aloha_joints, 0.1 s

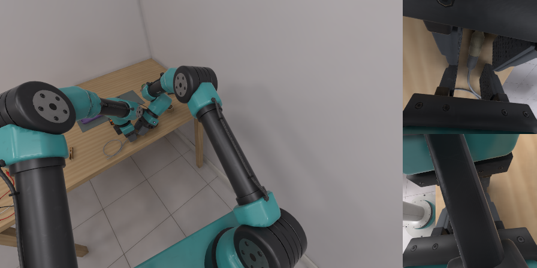R joints -5 64 68 40 64 62, 699 -17 26, -18 81 -56, 98 21 -1, 38. L joints -19 59 88 -27 42 -37, 688 32 18, 1 -3 -100, -98 -21 0, 38. Camera 38 -35 696, 57 -29 -77, -46 -89 0
[-0.329, 1.022, 1.543, -0.469, 0.734, -0.654, 0.41, -0.093, 1.123, 1.184, 0.705, 1.109, 1.078, 0.40]

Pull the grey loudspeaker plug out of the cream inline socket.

[-0.328, 1.026, 1.542, -0.471, 0.730, -0.652, 0.41, -0.092, 1.126, 1.183, 0.705, 1.107, 1.076, 0.40]
